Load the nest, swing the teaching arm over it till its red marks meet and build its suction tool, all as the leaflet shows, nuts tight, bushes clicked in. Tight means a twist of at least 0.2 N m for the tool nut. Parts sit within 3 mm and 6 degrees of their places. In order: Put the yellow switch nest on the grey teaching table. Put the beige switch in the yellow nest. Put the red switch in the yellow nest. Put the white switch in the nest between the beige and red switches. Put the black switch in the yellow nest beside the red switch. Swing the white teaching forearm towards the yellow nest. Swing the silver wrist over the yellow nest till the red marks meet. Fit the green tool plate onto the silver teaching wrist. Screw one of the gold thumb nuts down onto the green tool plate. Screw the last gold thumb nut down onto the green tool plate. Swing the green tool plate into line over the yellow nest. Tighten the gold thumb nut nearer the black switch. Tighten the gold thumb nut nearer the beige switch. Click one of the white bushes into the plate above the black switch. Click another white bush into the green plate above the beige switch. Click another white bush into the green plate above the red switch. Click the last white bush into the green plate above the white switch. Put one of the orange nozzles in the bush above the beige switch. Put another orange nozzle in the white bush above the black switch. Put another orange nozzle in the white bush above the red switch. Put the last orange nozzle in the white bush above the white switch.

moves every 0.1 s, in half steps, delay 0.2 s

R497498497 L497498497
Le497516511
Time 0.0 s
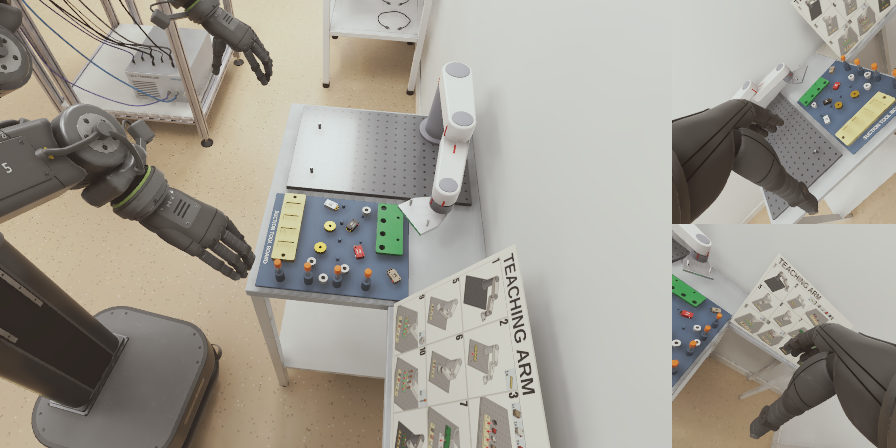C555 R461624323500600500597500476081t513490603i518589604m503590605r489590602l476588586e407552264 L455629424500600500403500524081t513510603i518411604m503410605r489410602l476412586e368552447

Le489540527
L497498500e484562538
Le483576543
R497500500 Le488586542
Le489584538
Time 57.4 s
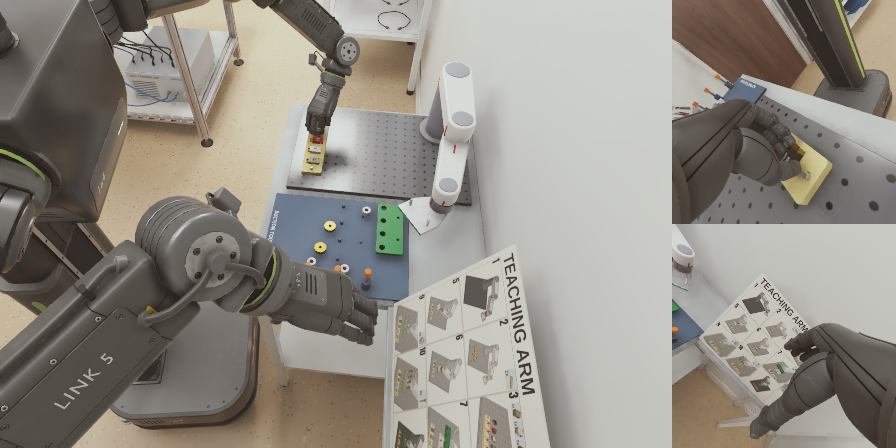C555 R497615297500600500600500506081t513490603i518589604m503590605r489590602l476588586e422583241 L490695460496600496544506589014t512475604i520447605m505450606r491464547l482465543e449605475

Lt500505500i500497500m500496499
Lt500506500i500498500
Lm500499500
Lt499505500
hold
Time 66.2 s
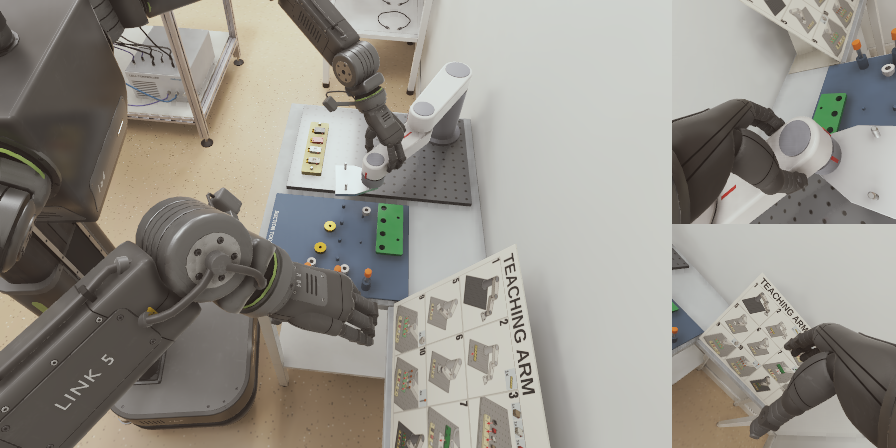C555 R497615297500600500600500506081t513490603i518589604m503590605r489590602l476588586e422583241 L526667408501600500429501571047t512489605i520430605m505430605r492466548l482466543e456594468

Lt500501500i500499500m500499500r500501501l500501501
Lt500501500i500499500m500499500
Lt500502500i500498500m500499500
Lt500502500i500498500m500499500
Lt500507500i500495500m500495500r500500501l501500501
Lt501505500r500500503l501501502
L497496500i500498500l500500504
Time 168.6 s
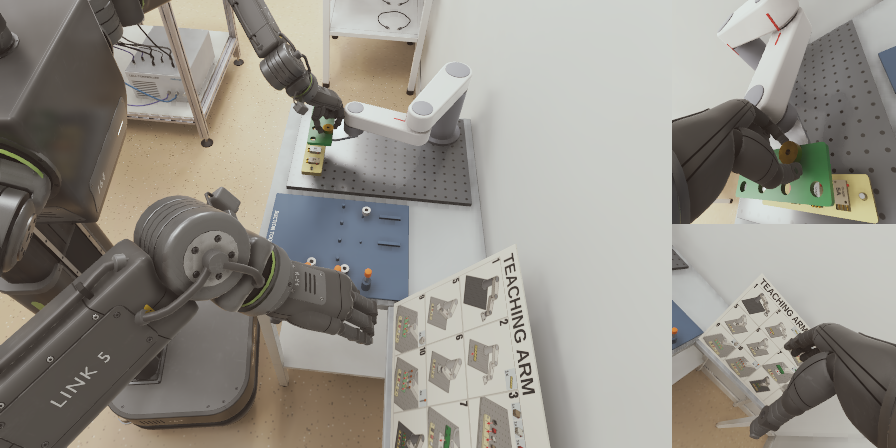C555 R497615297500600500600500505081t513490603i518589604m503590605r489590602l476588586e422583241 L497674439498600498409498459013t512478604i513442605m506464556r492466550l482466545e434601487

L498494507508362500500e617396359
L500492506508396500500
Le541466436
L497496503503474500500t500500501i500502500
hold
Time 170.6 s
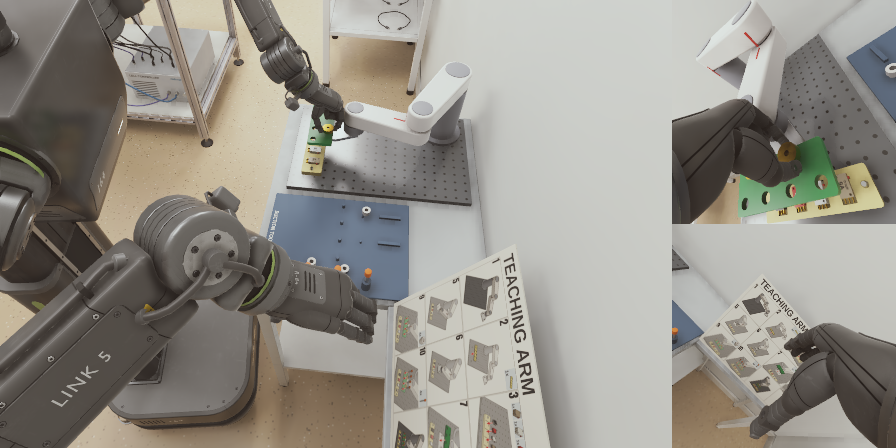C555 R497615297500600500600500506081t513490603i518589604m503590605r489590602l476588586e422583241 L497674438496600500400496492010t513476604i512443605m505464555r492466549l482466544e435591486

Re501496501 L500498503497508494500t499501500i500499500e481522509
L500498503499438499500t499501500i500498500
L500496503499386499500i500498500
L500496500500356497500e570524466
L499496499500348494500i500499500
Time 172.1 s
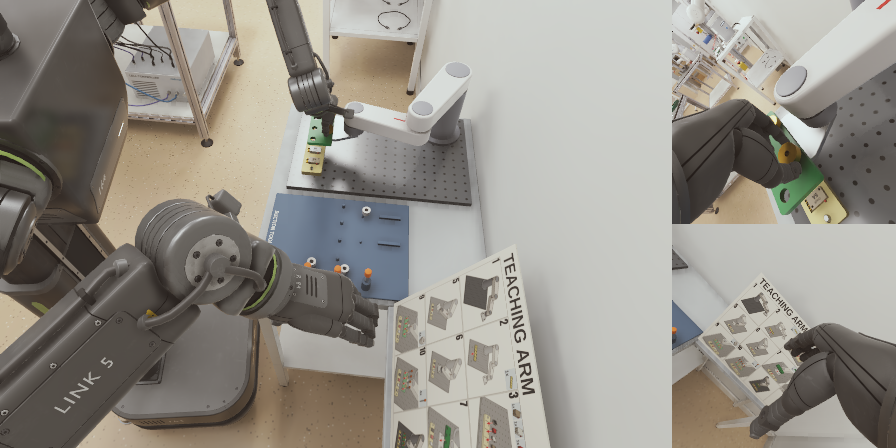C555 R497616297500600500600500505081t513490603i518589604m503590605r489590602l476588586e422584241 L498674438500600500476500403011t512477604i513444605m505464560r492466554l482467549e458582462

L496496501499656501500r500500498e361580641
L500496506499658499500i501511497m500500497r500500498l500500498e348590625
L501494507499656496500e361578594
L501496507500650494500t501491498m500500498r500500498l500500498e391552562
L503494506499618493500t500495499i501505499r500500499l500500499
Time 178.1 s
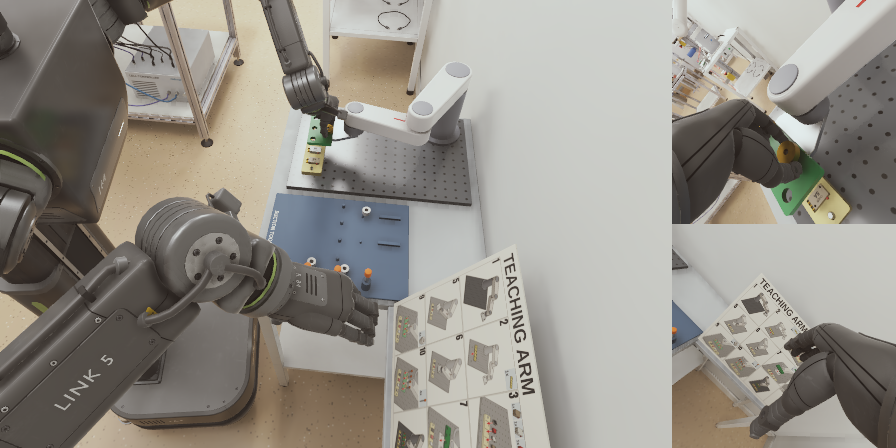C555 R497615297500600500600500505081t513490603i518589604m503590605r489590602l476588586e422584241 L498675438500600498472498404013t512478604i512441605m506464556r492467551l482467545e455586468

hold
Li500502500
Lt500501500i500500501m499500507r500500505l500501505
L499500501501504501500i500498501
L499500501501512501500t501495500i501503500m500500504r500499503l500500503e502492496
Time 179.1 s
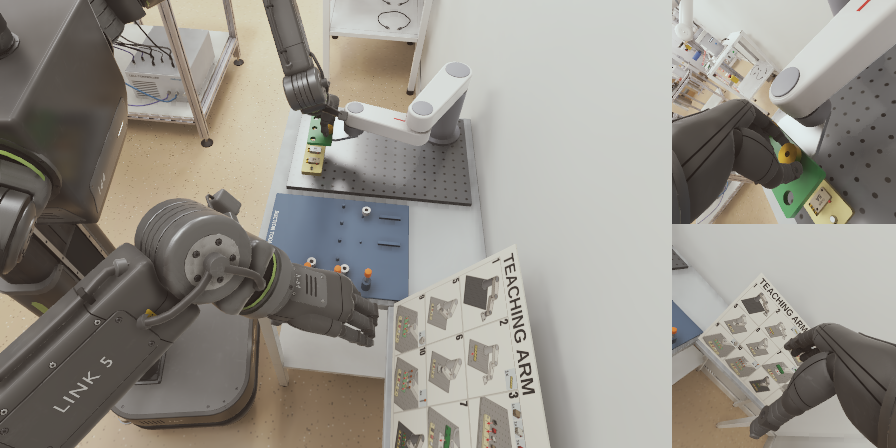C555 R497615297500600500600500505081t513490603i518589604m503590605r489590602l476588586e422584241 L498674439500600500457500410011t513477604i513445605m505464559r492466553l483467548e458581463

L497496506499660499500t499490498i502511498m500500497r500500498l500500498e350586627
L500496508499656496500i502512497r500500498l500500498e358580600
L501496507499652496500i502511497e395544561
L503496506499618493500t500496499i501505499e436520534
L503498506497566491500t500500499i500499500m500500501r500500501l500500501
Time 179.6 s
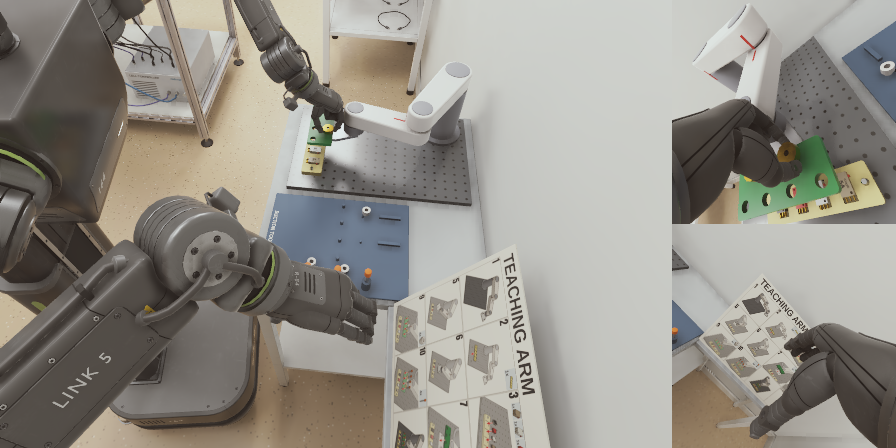C555 R497615297500600500600500506081t513490603i518589604m503590605r489590602l476588586e422584241 L497675438496600500401497485010t513476604i513443605m505464555r492466550l482467546e435592486

L500498506497494494500t499501500
L498496504500426497500t499500500i500497500
L499496501500378497500t499500500
L499496499502352496500
L499496499500348494500i500501500e596520444
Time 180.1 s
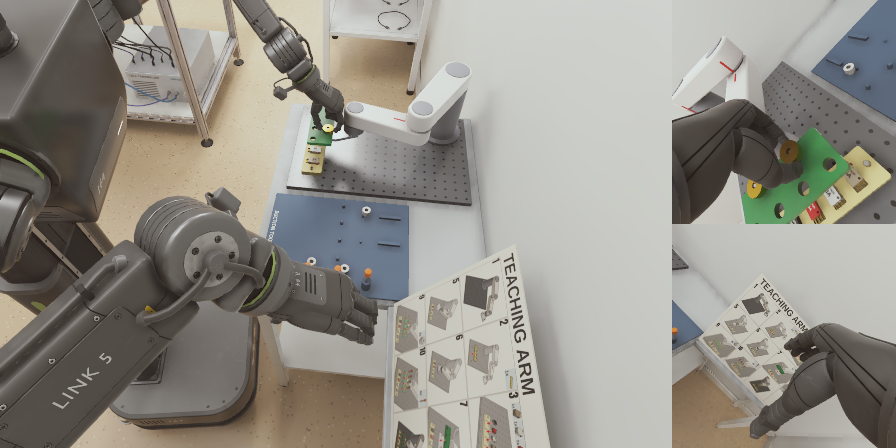C555 R497615297500600500600500505081t513490603i518589604m503590605r489590602l476588586e422583241 L497675439498600501402498520013t513478604i513441605m505464556r492466551l482467546e427596490

Re501498501 L499496496502356496500e619468422
L499496499503362497500e634414391
L500492503506358497500e635386363
L500490506507362499500t500498500i500499500m500500507r499500505l500500504e614398358
L500492506507402499500t500497500i500503500m500500506r499500504e573432394
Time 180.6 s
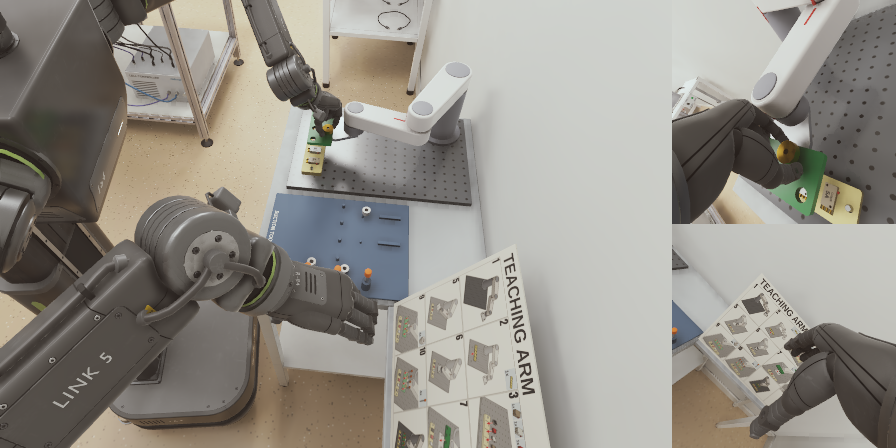C555 R497615297500600500600500505081t513490603i518589604m503590605r489590602l476588586e422583241 L497675438499600497436497423014t513479604i513441605m505464556r492466551l482467546e445595479

L499494501507462499500t500493499i500507499m500499503r500499502l500500501
L497498503504538499500t501489497i501511497m500500497r500500498l501500498
L496498501501598501500m500500497e465490542
L496498501499636501500t501488497i502511497m500500497r500500498l501500498e423520596
L496498501499652501500t500488497i501510498m500500497r500500498l500500498e387558627
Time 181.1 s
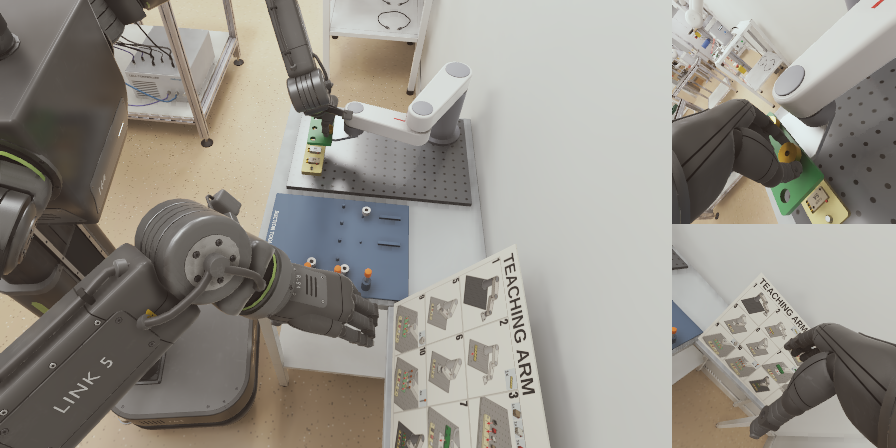C555 R497615297500600500600500506081t513490603i518589604m503590605r489590602l476588586e422584241 L498675439500600501467501406011t513477604i513444605m505464559r492466553l482467548e458582462

L497496503497658500500r500500498e355578638
L500496506500660497500t499490497m500500497r500500498l500500498e350584618
L500494508500656497500r500500498e365574587
L503494509500646494500t499493498i501509498
L503496509499602493500t500497499i501503499m500500501r500499500e443524530
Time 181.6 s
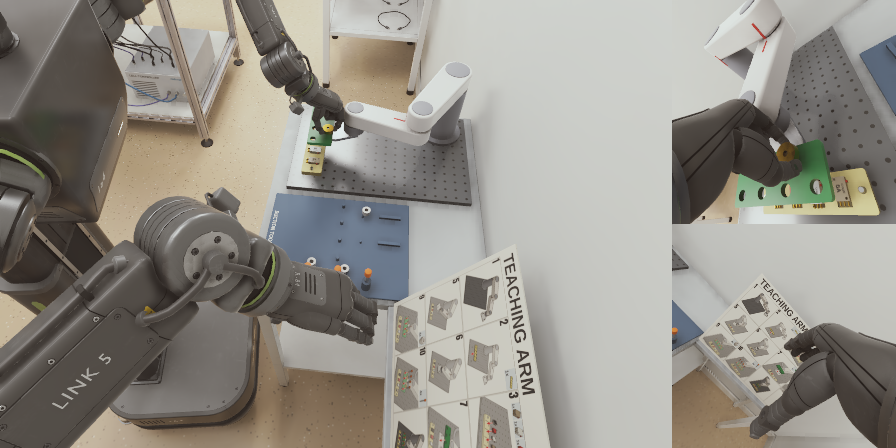C555 R497615297500600500600500506081t513490603i518589604m503590605r489590602l476588586e422583241 L498675438497600499405497470009t514475604i512443605m505464555r492467550l482467545e438591484

L501496507497548491500t499500500i500499500r500500501l500500501e467520518
L500498506499472496500t499500500i500498500
L501496504500410497500t498500500i499497500
L500496500500368497500
L499496499500350494500t499500500i500499500e582522458
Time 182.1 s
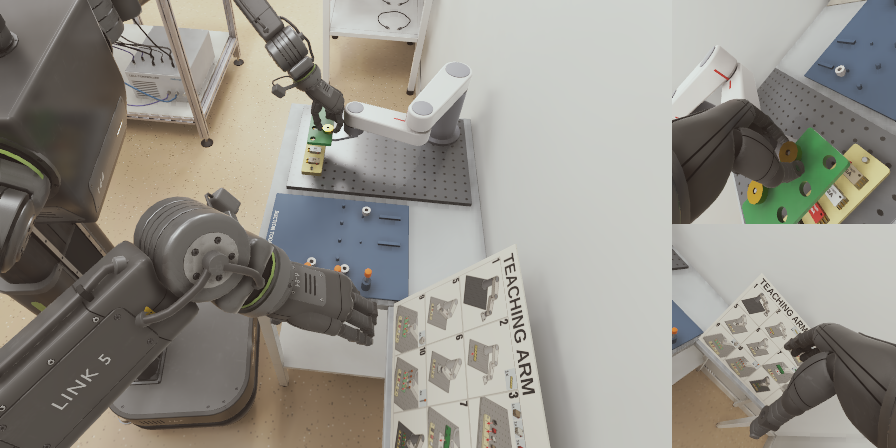C555 R497615297500600500600500505081t513490603i518589604m503590605r489590602l476588586e422583241 L498675439499600501404498528013t515478604i512442605m505464555r492467550l482467545e425597491

L499496496500350494500i500501500e609492438
Re501498501 L497496497502356496500e634432408
L500494503506358497500e644388373
L501492507507352499500t500501500m500500501e635380352
L500490508510372499500t500499500i501502500m500500507r500500505l500500504e601408368
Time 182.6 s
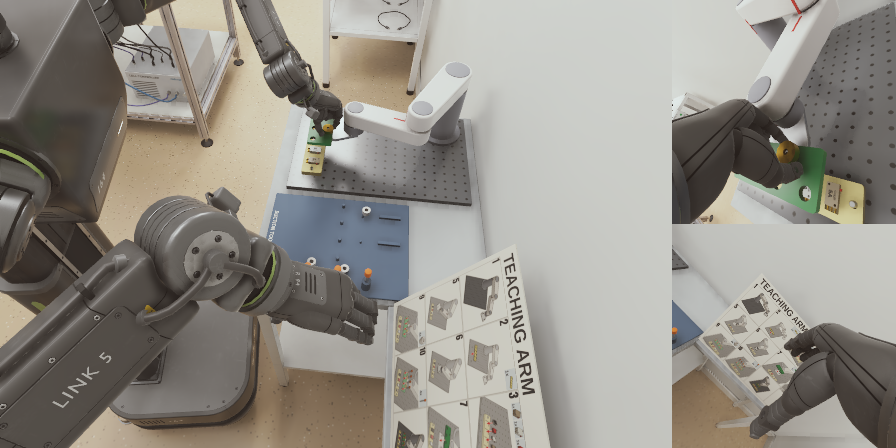C555 R497615297500600500600500505081t513490603i518589604m503590605r489590602l476588586e422583241 L497675438498600497427497431014t513478604i512440605m505464555r492467550l482467546e441598482

L497494506509420497500t500494499i501506499m500500505r500499504e557448415
L497496503504492499500t501489498i502510498m500500501r500499500l500500501
L496498501503566500500t500489497i501511497m500500497l501499498e486474511
L496498501500616503500t501489497e449496562
L494498500499644501500t500488497m500500497r500500498l501499498e408534610
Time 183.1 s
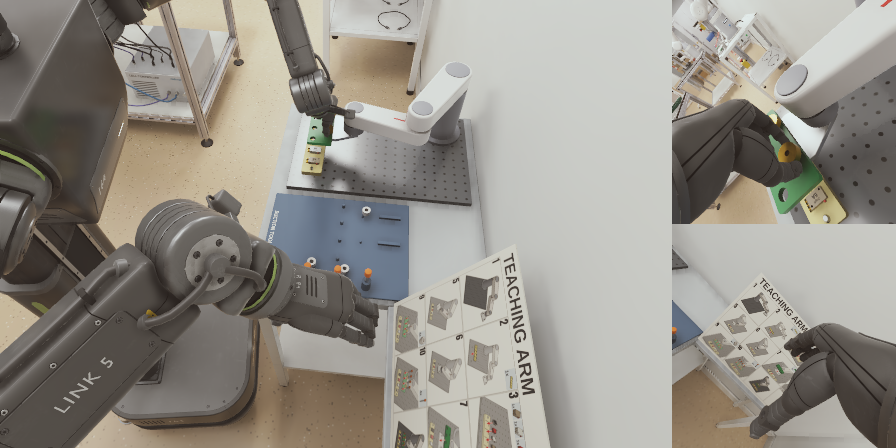C555 R497616297500600500600500505081t513490603i518589604m503590605r489590602l476588586e422583241 L498675439500600500475500403010t513476604i513443605m506464559r492466553l482467548e459582462

L496498501499656501500r500500498l500500498e371570637
L498496504499660499500t500489497i502510498m500500497r500500498l500500498e350588632
L501494507500658497500t500491497i502512497r500500498l500500498e353584607
L501494507499654496500e379564573
L504494507499632493500t500494499i501507499
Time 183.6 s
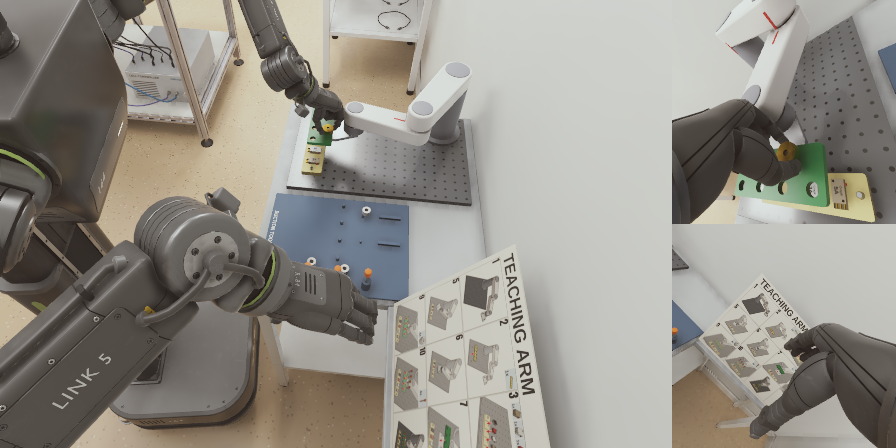C555 R497615297500600500600500506081t513490603i518589604m503590605r489590602l476588586e422583241 L497675438497600500405497468009t513475604i512443605m506464555r492466550l482466545e441589481

L503496506t500499500i500501500m500500501r500500501l500500501
Re501498501 L501498504499518493500t499500500i500499500e477522511
L500498503500446497500t499500500i500497500
L500496503500390497500
L500496500500358497500e567526466
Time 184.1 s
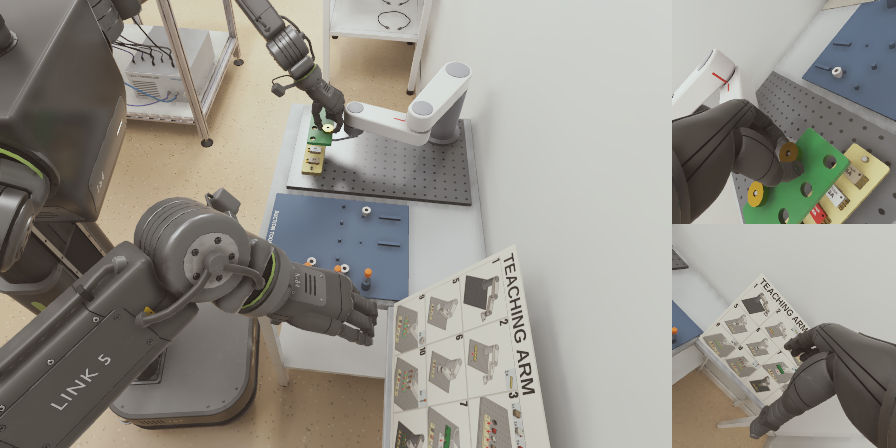C555 R497615297500600500600500505081t513490603i518589604m503590605r489590602l476588586e422583241 L498675439499600501404499529012t514478605i512442605m506464555r492466550l482466545e426596491

L499496499500348494500e593514450
Re501500501 L499496496500354494500t500499499i500501500e619472428
L499494499504362496500i500502500e635418399
L500492503506360497500e639384370
L501490507507356499500i500499500m500500507r500500506l500501505e625386353
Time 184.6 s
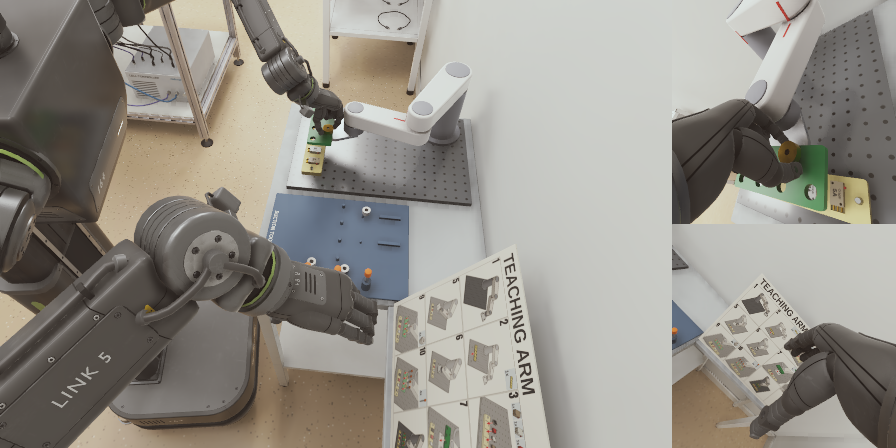C555 R497615297500600500600500505081t513490603i518589604m503590605r489590602l476588586e422583241 L497675438498600498420497440013t513478604i512441605m506464555r492466550l482466545e437600485

L498492507507388499500t500498500i500503500e586420382
L498494504507440499500t501494499i501507499m500499504r499500503l500501503e549454423
L497496503504516499500t501489497i501511497m500500498r500500498l500500498
L497498503503582500500l501500498
L494498503500628503500t501488497i501510498m500500497l501499498e434510582
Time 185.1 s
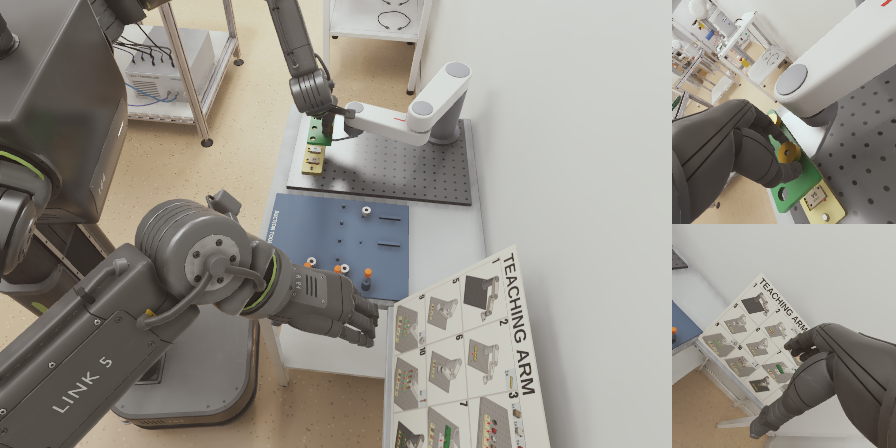C555 R497615297500600500600500505081t513490603i518589604m503590605r489590602l476588586e422583241 L498675438500600500479500402011t512477604i513442605m506464561r492466555l482467549e458583463

L494498500500648503500i502508498m500500497r500500498l501499498e395548625
L496498501499656501500r500500498e364580638
L500496506499660499500i502510497m500500497r499500498l500500498e348588625
L501496507499658496500t500491498r500500498l500500498e356578598
L504494507499654496500i501510498m500500498e390552564
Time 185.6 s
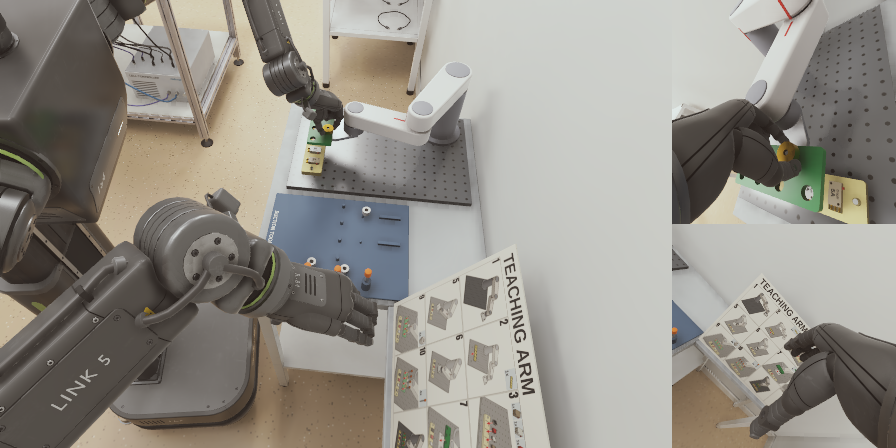C555 R497615297500600500600500506081t513490603i518589604m503590605r489590602l476588586e422583241 L497675438497600500417498444009t513475604i513442605m506464557r492466551l483466546e446586478

L504494507499618493500t500495499i500505499m499500500e433526534
L503496506497566491500t500499500i500499500m500500501r500500501l500500501e464518518
L500498506499494493500t499500499i500498500
L500496503500426497500t498500499
L499496501500378497500t499499499
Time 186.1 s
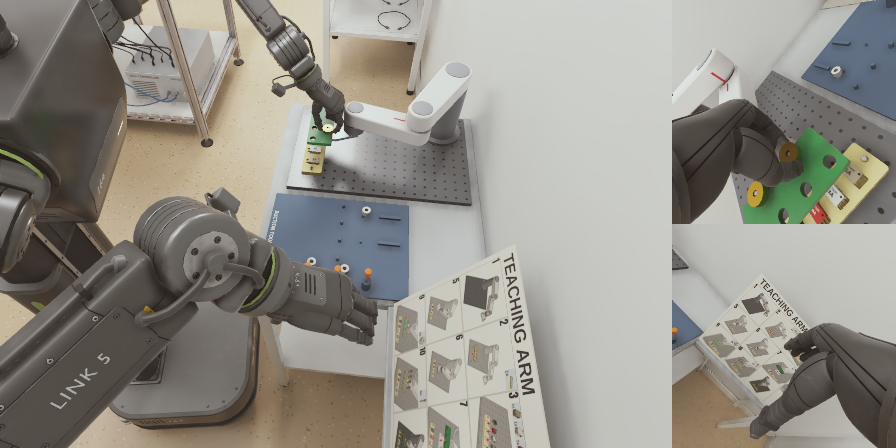C555 R497615297500600500600500505081t513490603i518589604m503590605r489590602l476588586e422583241 L498675439499600501405498532012t514477605i513443605m505464555r492466550l482466545e426596490

L499498499500352494500e577526459
Re503502500 L500496497502348493500e600512446
Re504504502 L499494496502356496500i500501500e625454420
L500492500503362497500i500502500e637404392
L501494504506358497500e639376359
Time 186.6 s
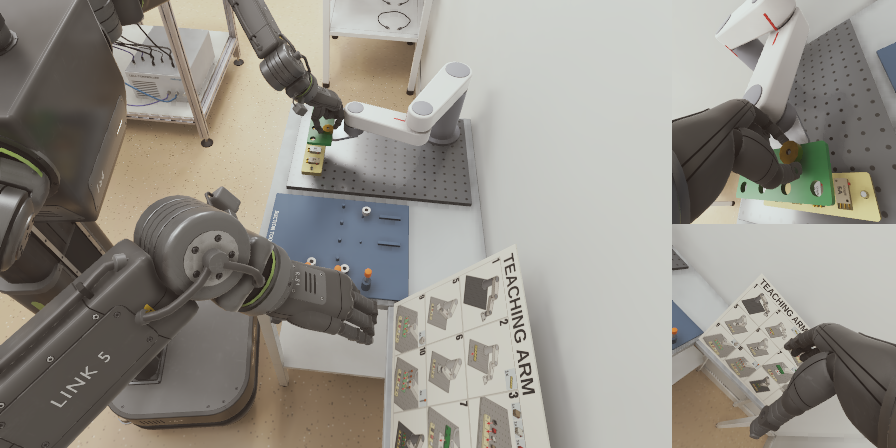C555 R497615297500600500600500505081t513490603i518589604m503590605r489590602l476588586e422583241 L497675439498600499413498451013t512478604i513441605m506464555r492466550l482466545e434601486

L498494507507360499500e617396356
L497494506507396499500i501503500
L497494506507440499500
hold
Lt500499500
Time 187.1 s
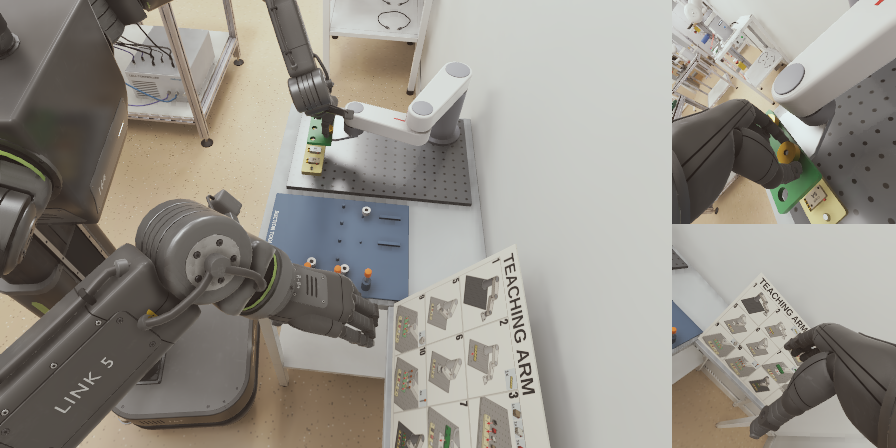C555 R497616297500600500600500505081t513490603i518589604m503590605r489590602l476588586e422583241 L498675438500600499480499402012t513477604i513442605m506464556r492466550l482466545e458584464

L499498501i500502499
L499498501500498500500
Lt500497500
Lt500500501i499498500m500500503r500500502l500501502
L497498500500504500500t500496500i500502500m499500506r500500505l500501504
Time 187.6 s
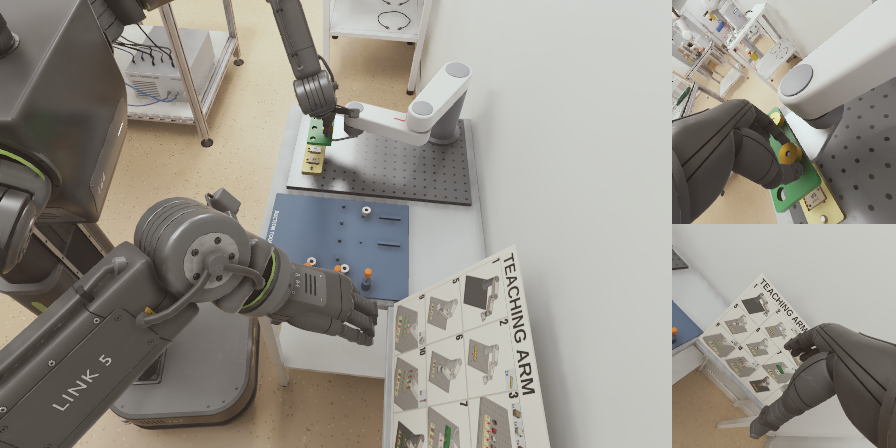C555 R497615297500600500600500505081t513490603i518589604m503590605r489590602l476588586e422584241 L498675439500600501487501401013t513479604i513443605m506464556r492466550l482466545e460583461

L497496500497510500500t501492498i501506499m500500504r499500502l500500502
L497496500497542500500t501488497i501510498m500499499r499499499l500499499e487484512
L497498500497586500500m500500497r500500498
L496498498500626500500t500489497i501510498r500500498e437502579
L494498500500648500500m500500497r500500498l501499498e401542616
L496498501499656499500i502511497r500500498e367572638
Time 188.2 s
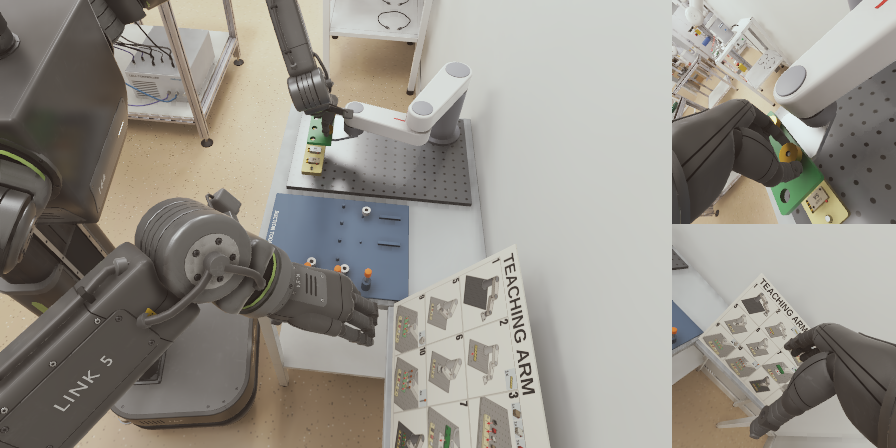C555 R497615297500600500600500506081t513490603i518589604m503590605r489590602l476588586e422584241 L498674439500600500468500405011t513477604i513444605m506463558r491466552l482466547e458581463

L498496504499658499500m500500497r500500498e351584628
L500494506499656496500m500500498r500499498l500500498e358578600
L501494507500650494500e384560567
L503494506499626493500t501494499i501507499r500500499l500500499
L501496504t500499500i500501500m500500501r500501501l500500501e458520520
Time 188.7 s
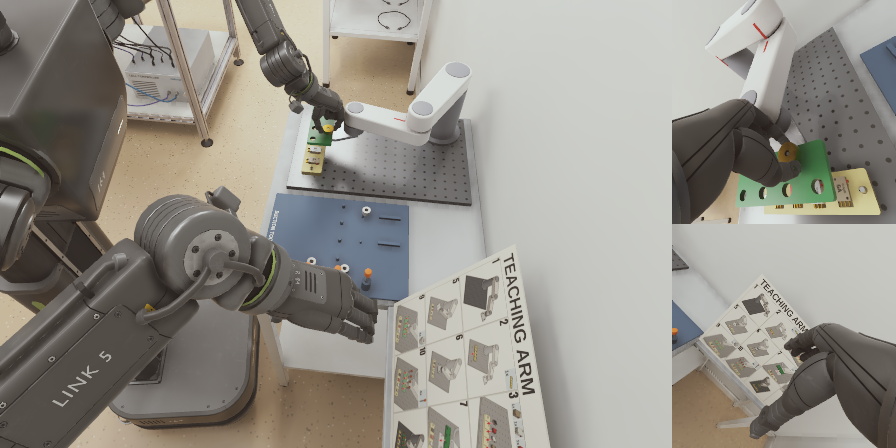C555 R497615298500600500600500506081t513490603i518589604m503590605r489590602l476588586e422583241 L497675438497600499402497481010t512476604i513443605m505464554r492466549l482465544e435592486

Re500498500 L500498503497516494500t499500500i500499500e479522509
L498498504499444499500t499500500i500498500
L499496501499390499500t498500499i500498500
L499496499500358497500e567522469
L499496499500348494500e593516450
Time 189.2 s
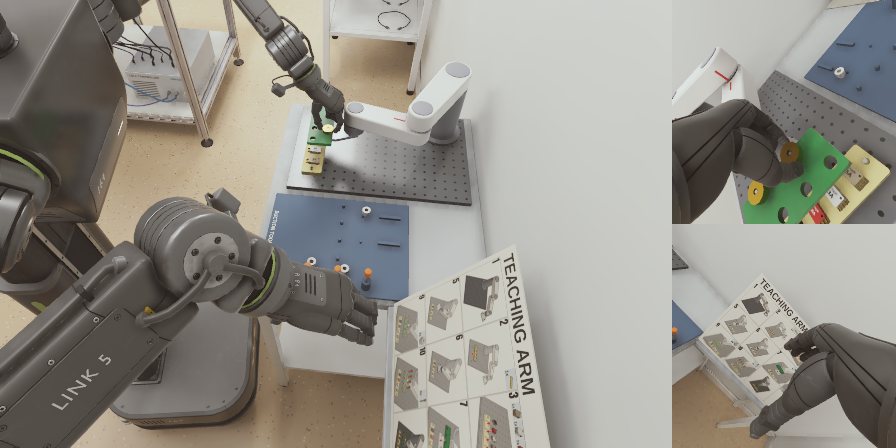C555 R497615297500600500600500506081t513490603i518589604m503590605r489590602l476588586e422583241 L497674439499600500403499524013t513478605i513442605m505463555r492466550l482465545e425598491

Re501496501 L499496496502356496500e615478432
L499496499503364497500i500501500e631424406
L500494503504364499500t501502500m500500501r500500501l500500501e640388372
L501492507506356500500t501501501i500499500m500500507r500500505l500502505e626384357
L500490506507384499500t501500501i500502500m500500507r500500506e592414376
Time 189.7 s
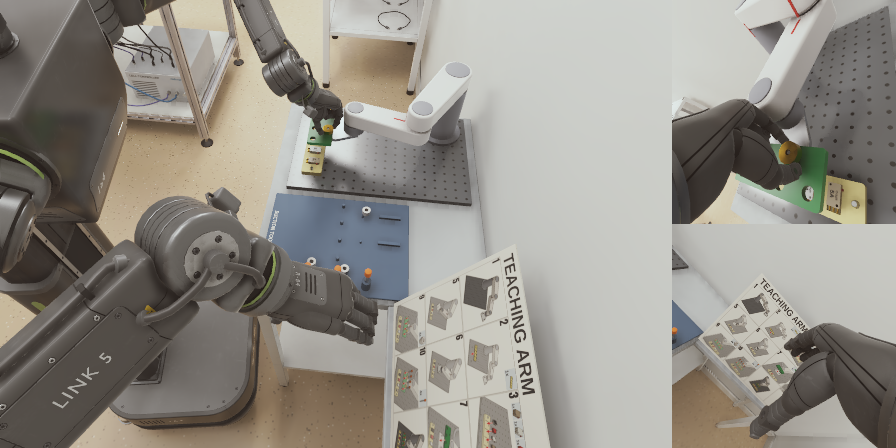C555 R497615297500600500600500505081t513490603i518589604m503590605r489590602l476588586e422583241 L497675438499600497425497434014t512478604i513441605m505463555r492466550l482465545e442598481

L498492504507434499500t501494499i501506499m500500504r500500503l501501503
L497496503504508499500t501489498i501511498m500499498r500499498l501499498
L494498503503576500500t499500500i500499500m500500501r500500501l500500501
L494498500501624501500t500496499i500502499r500500501l500500501e440506574
L494498500499648501500t500491498i501506499m499500500r500500499l500501500e400544615
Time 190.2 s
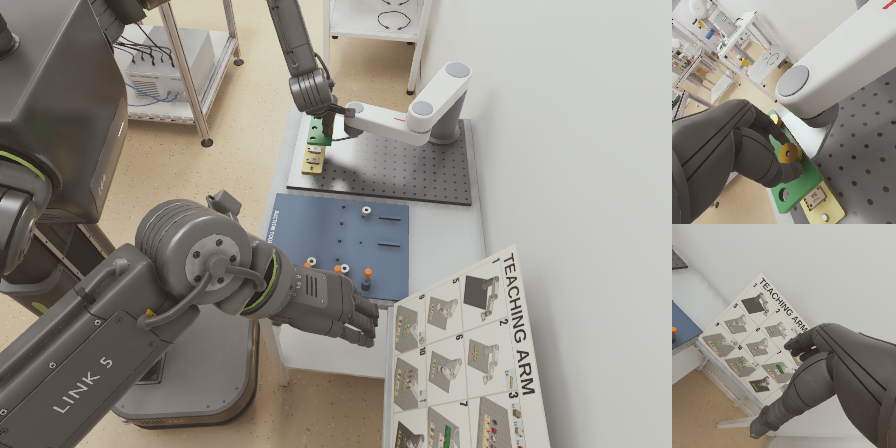C555 R497616297500600500600500505081t513490603i518589604m503590605r489590602l476588586e422583241 L498674438501600499477500403011t513477604i513443605m505464560r492466554l482467549e458582463

L496498501500656500500t501488497i501511497m500500497l501500498e365574637
L498496504500660497500t500490497e348590625
L501496507500656494500t501492498i502513497m500500497r500500498l501500498e358578597
L503496509500650494500m500500497r500500498l500500498e390558564
L503494506499622493500t501495499i501507499m500500499r500500499l500500499e427530534
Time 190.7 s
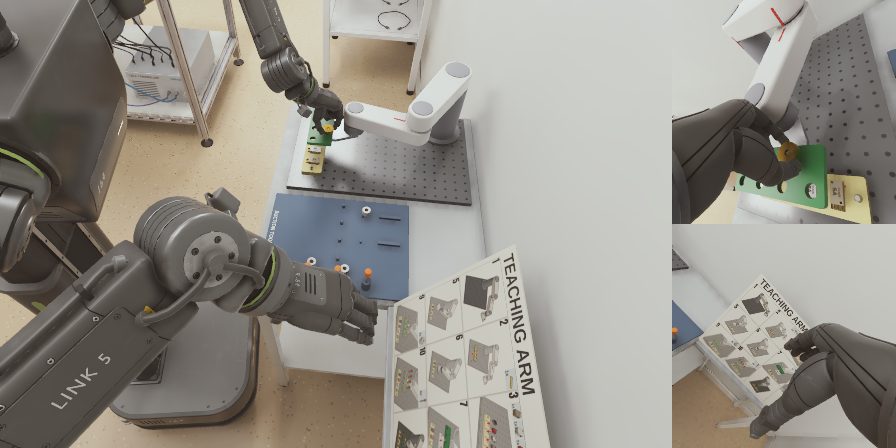C555 R497615297500600500600500506081t513490603i518589604m503590605r489590602l476588586e422583241 L497674438498600499412497452009t513475604i513442605m505464559r492466553l482467548e440590483

L501496504t499499500i499500500m500500501r500500501l500500501
L498498504497508494500t499500500i499498500m500500502
L500498503500438497500t499500500i500498500
L500498503499386499500
L500496500500356497500
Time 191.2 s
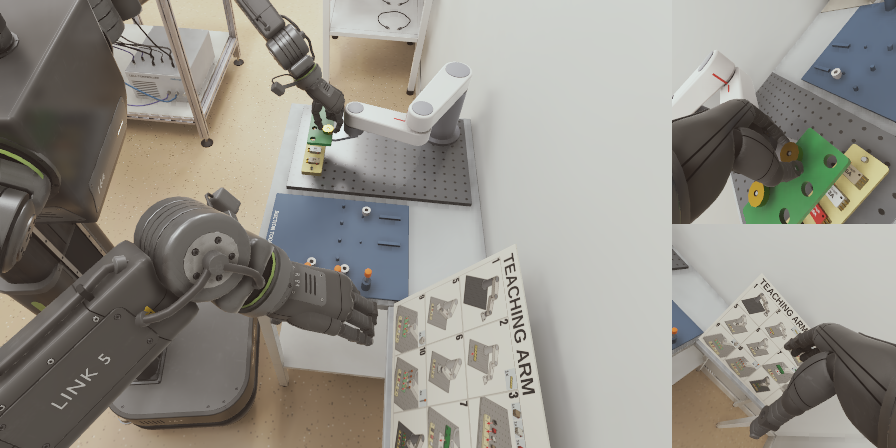C555 R497615297500600500600500505081t513490603i518589604m503590605r489590602l476588586e422583241 L498674439499600500405499531012t514477605i513442605m505464558r492466552l482467547e425597491

L499496499500350494500e592516451
Re500498500 L499496496502356496500t500499499e618474429
L500494497503366497500i499501500e632416404
L501492501504362499500e640382369
L501490507506356500500i500499500m500500504r500500503l500500503e625386356
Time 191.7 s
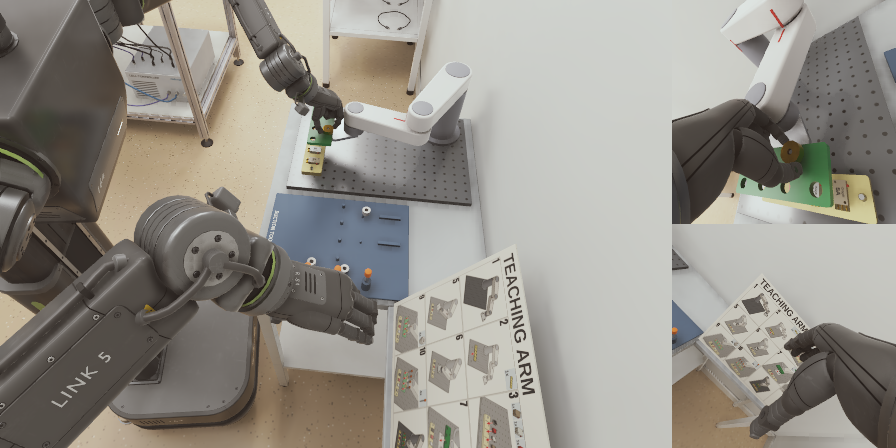C555 R497615297500600500600500505081t513490603i518589604m503590605r489590602l476588586e422583241 L497675439499600498410498455013t512478605i513441605m505464558r492466552l482467547e437600485

L498490507508388500500t500499500i501504499l500500502e586422385
L498494504507440499500t500494499i501508498m500500502r500500501l500500501e547456428
L497496503504516499500t501489498i501512498m500500497r500500497l500500498
L497498503501582501500i501510498m500500497r500500497
L496498501500628500500t502489497m500500497l501500498e434510579
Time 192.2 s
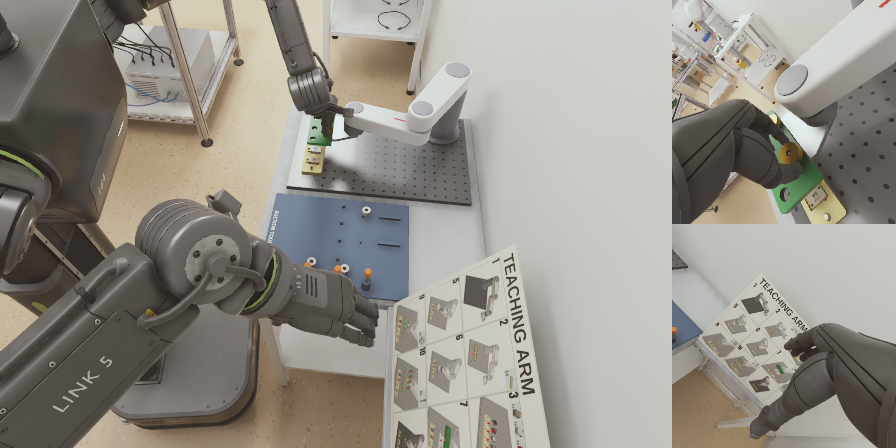C555 R497616297500600500600500505081t513490603i518589604m503590605r489590602l476588586e422583241 L498674438500600499479499402012t512477604i513442605m505464562r492466555l482467549e458583463

L494498500500650500500t501487497i501509498m500500497r500500498l501499498e395550619
L496498501500658500500r500500498e362580637
L498496504500660497500t500489497m500500497r500500498l500500498e349590622
L501496507499656496500t500491498i502512497r500500498l500500498e362576593
L503496506499650496500e394552560
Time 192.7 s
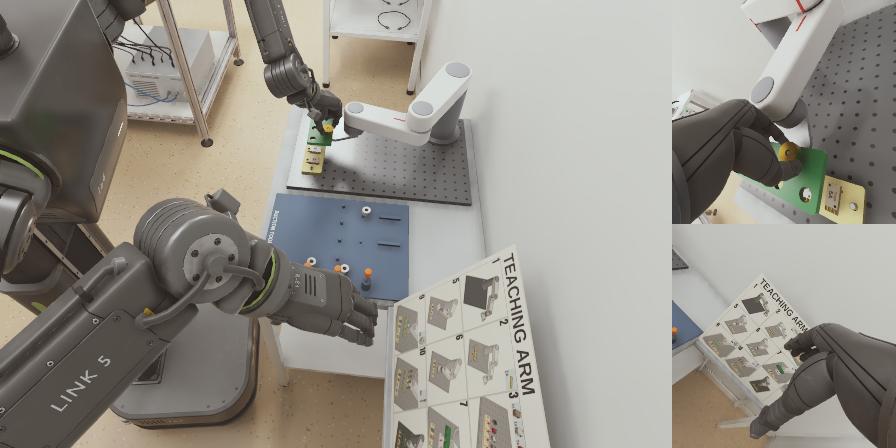C555 R497615297500600500600500506081t513490603i518589604m503590605r489590602l476588586e422583241 L497675438498600499417498445009t513475604i512443605m506464556r492466551l483466546e445587478

L504496507499618493500t500495499i501506499
L503498506497568491500t500499500i500499500m500500501r500500501l500500501
Re501498501 L498498504499500493500t500500499e481524507
L500498503500432497500t499500499i500497500
L500498503499382499500t499501499i500497500
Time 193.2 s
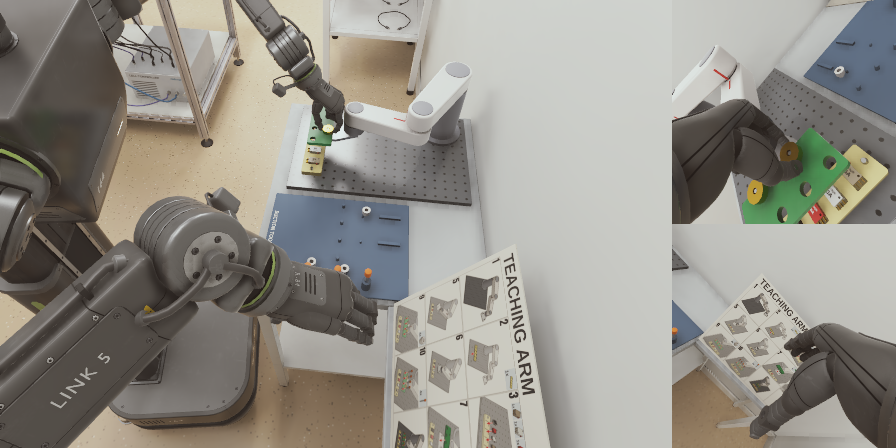C555 R497615297500600500600500505081t513490603i518589604m503590605r489590602l476588586e422583241 L498674439498600500405498531011t514477605i512443605m506464555r492466549l482466545e426596491

L500496500500354497500e574526462
L499494499500348494500i500499500e597514446
Re500498500 L499496496502358496500i500501500e621466427
L499494499503366497500e633414401
L500494503506362500500e637382372
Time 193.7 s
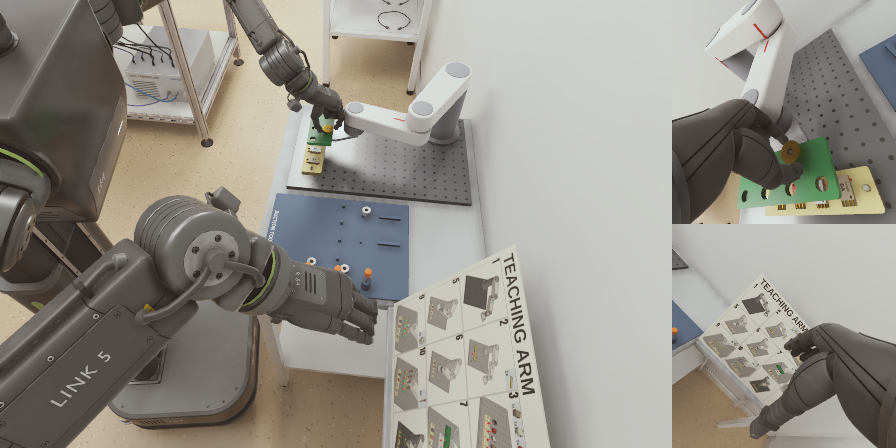C555 R497615297500600500600500505081t513490603i518589604m503590605r489590602l476588586e422583241 L497675439498600499407498463014t513478604i512439605m506464556r492466550l482467546e433601487

L501490507507358502500t499501501i500502500m500500507r499500505l500501505e624388354
L500492506507392499500t500500501e583422387
L498494504507448499500t500495499i501506499m500499504r500500503l500500503e544456430
L497496503504524499500t501489497i502511497m500500498r500499498l500499498
L494498503501588501500t501488497i502512497r500500497l501500498
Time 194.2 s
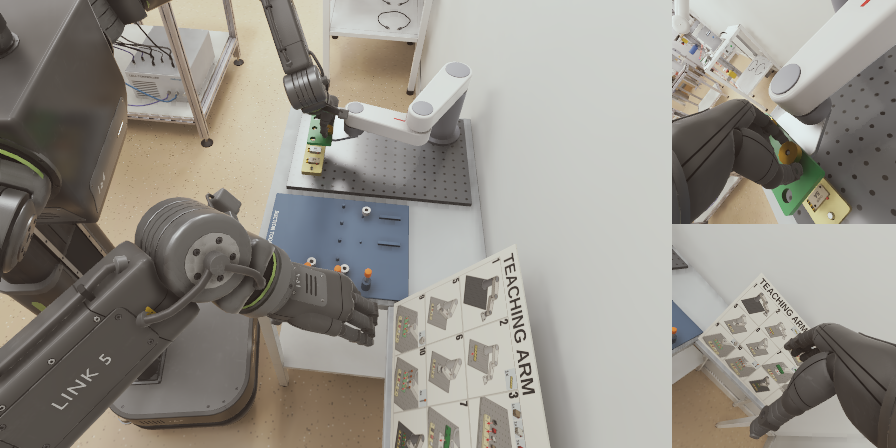C555 R497615297500600500600500505081t513490603i518589604m503590605r489590602l476588586e422582241 L498675438500600498473498404014t512479604i512441605m506464561r492467554l482468549e457584465

L494498500500630500500m500500497l501500498e430512586
L494498500500650500500m500500497r500500498l501500498e391554623
L497498500499658499500r500500498e361584635
L500496506500660497500m500500497r500500498l500500498e350586621
Re507502502 L501494507499656496500e361576589
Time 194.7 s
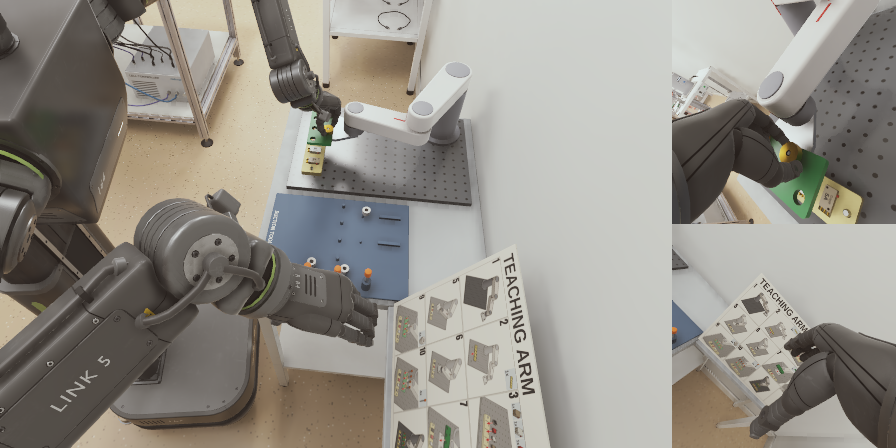C555 R497615297500600500600500506081t513490603i518589604m503590605r489590602l476588586e421583241 L497675438499600499429499429010t513476604i513443605m506464558r492466552l483467547e450584473

L501494510500648494500t500492498m500500498r500500498e393548558
L503494509499614493500t500496499i501505499m500500499r500500499e436526531
L501496507497562491500t499500500i500499500m500500501r500500501l500500501e466516516
L500498506497492494500t499501500
L500496503500426497500i499498500
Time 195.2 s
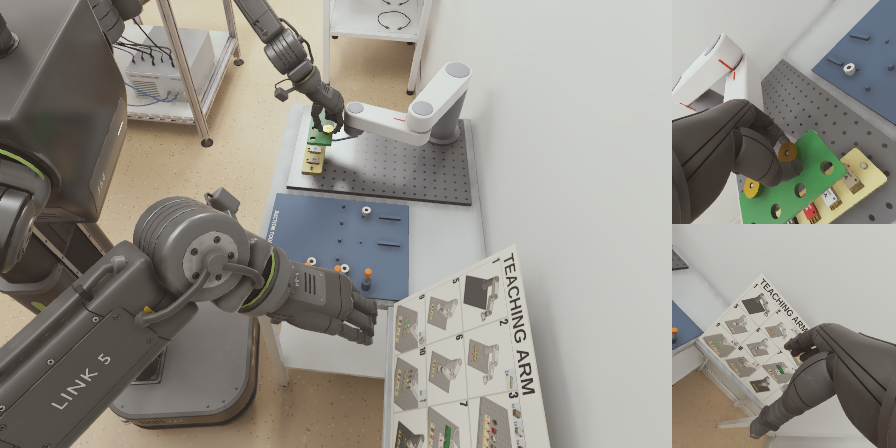C555 R497615297500600500600500505081t513490603i518589604m503590605r489590602l476588586e422584241 L497675438497600501403497524010t514476604i513443605m506464555r492467549l482467545e427596490

L499496501500378497500i500499500m500500501
L499496499500352497500e576528461
L500496497500350494500e597514446
Re500498500 L500494497502358496500i500501500e621462424
L500494500503366497500e635406396
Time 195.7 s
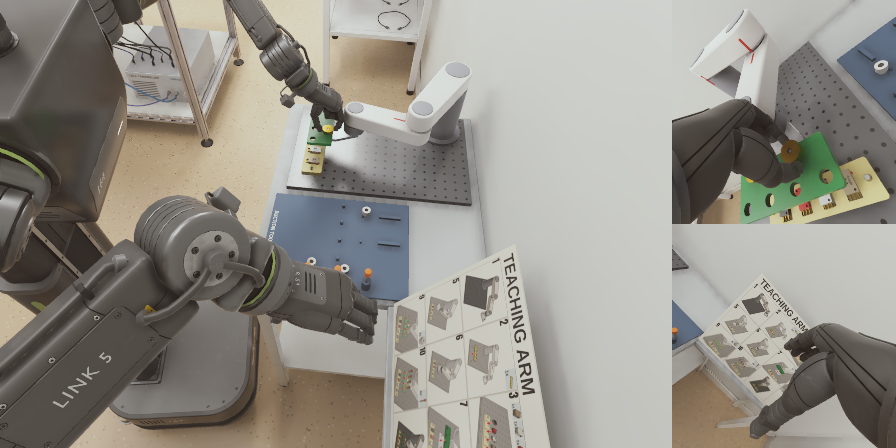C555 R497615297500600500600500506081t513490603i518589604m503590605r489590602l476588586e422583241 L497675439498600500400498492013t513477604i513441605m506464556r492467551l482467546e430601489

L500494503506362500500e639380365
L500494506507360502500e618392360
L498494507508392500500i500502500e580434390
L498494504507436499500
hold
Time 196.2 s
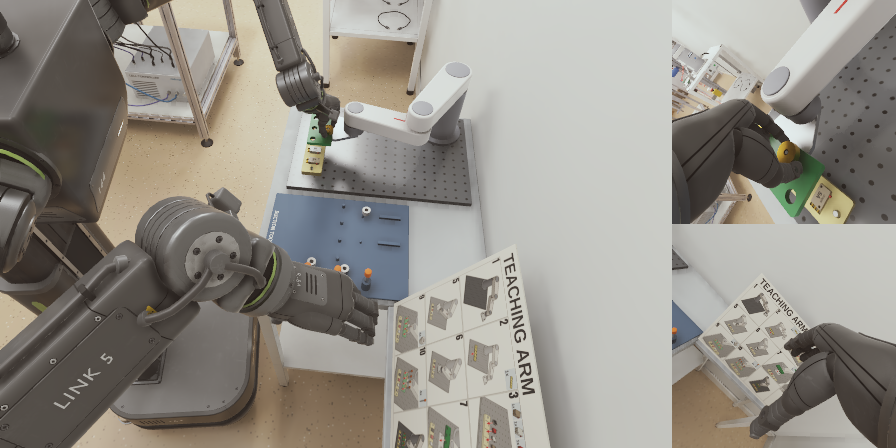C555 R497615297500600500600500505081t513490603i518589604m503590605r489590602l476588586e422583241 L498675438499600497460497409012t513477604i513441605m506464556r492467551l482467546e454587469

hold
L497498503500496500500
hold
hold
L499498501500506500500t500499500m500500506r500500505l500500504
